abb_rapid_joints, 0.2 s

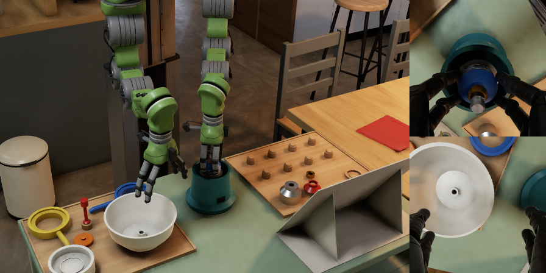R joints 23 -5 88 35 109 161 -12, 493 -369 183, 0 0 -100, -14 99 0, 126, tips 18 -74 147, 18 74 147, -18 74 147, -18 -74 147. L joints -43 18 55 42 117 151 110, 461 -155 143, 0 0 -100, -64 77 0, 46, tips 18 31 146, 18 -31 146, -18 -31 146, -18 31 146. Torso joints 655. Base. Camera 1540 -1131 1144, -64 56 -53, 65 76 2
T_ROB_R: MoveAbsJ [22.5,-5.1,87.7,34.9,108.7,161.0,-12.2], vmax, fine, tool0;
T_ROB_R: g_MoveTo 126.1;
T_ROB_R: Set_thumb [18.4,-73.9,146.7];
T_ROB_R: Set_index [18.4,73.7,146.7];
T_ROB_R: Set_middle [-18.4,73.7,146.7];
T_ROB_R: Set_ring [-18.4,-73.7,146.7];
T_ROB_L: MoveAbsJ [-42.8,17.8,54.6,41.7,117.2,151.1,110.0], vmax, fine, tool0;
T_ROB_L: g_MoveTo 46.3;
T_ROB_L: Set_thumb [18.4,31.4,146.1];
T_ROB_L: Set_index [18.4,-30.8,146.3];
T_ROB_L: Set_middle [-18.4,-31.1,146.1];
T_ROB_L: Set_ring [-18.4,31.3,146.3];
Set_torso [655.0];
Set_base [0.0,0.0,0.0];

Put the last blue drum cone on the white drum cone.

T_ROB_R: Set_ring [-18.4,-73.6,146.7];
T_ROB_L: g_MoveTo 56.3;
T_ROB_L: Set_thumb [18.4,37.4,146.1];
T_ROB_L: Set_index [18.4,-36.8,146.3];
T_ROB_L: Set_middle [-18.4,-37.1,146.1];
T_ROB_L: Set_ring [-18.4,37.3,146.3];
Set_base [0.0,0.2,0.0];
